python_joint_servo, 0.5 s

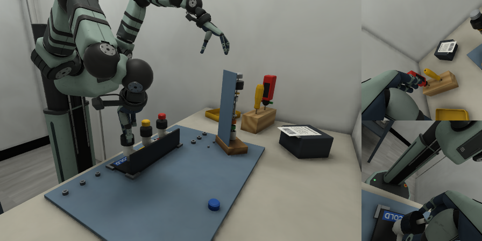R joints 132 19 -30 85 -68 -71 -107, 407 -339 107, 1 0 -100, -65 76 0, 27, tips 12 12 105, 12 67 105, 5 36 62, -9 34 55. L joints 158 4 27 87 30 -34 -6, 571 113 319, 0 0 -100, -100 0 0, 81, tips 13 10 103, 18 -89 104, 3 -89 105, -11 -90 102. Torso joints 651. Base. Camera 691 -817 352, -25 91 -34, 96 27 2
right.servo_j([2.308, 0.336, -0.525, 1.476, -1.187, -1.238, -1.868])
right.gripper.move(0.027)
right.move_thumb(0.012, 0.012, 0.105)
right.move_index(0.012, 0.067, 0.105)
right.move_middle(0.005, 0.036, 0.062)
right.move_ring(-0.009, 0.034, 0.055)
left.servo_j([2.766, 0.068, 0.469, 1.519, 0.527, -0.591, -0.109])
left.gripper.move(0.081)
left.move_thumb(0.013, 0.010, 0.103)
left.move_index(0.018, -0.089, 0.104)
left.move_middle(0.003, -0.089, 0.105)
left.move_ring(-0.011, -0.090, 0.102)
torso.move(0.651)
base.move(0.000, 0.000, 0.000)

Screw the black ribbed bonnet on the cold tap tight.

right.servo_j([2.142, -0.114, -0.826, 1.474, -1.299, -1.246, -2.667])
right.move_ring(-0.009, 0.034, 0.056)
left.servo_j([2.767, 0.065, 0.471, 1.519, 0.528, -0.592, -0.107])
